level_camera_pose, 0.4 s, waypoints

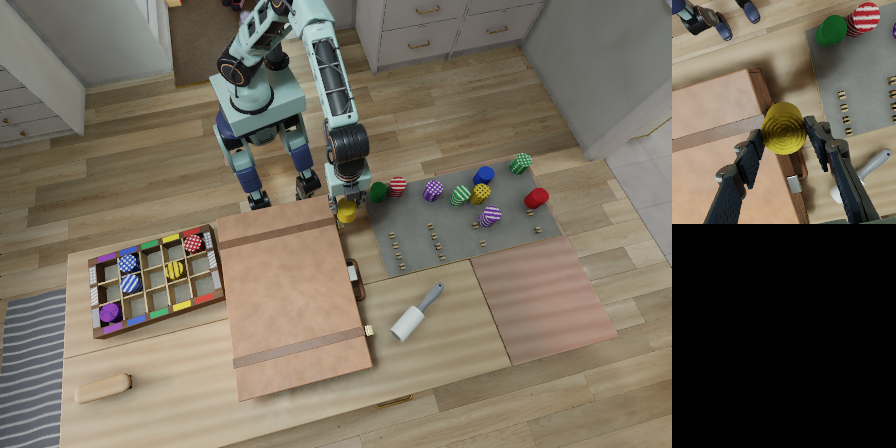R 25 851 400, 1 100 0, 98 -1 22, 54. Base. Camera 1116, -1 93 37, 100 1 0
R506713350501600500598499522054 B500500500

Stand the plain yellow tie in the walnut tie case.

R471709337500600501600500501048
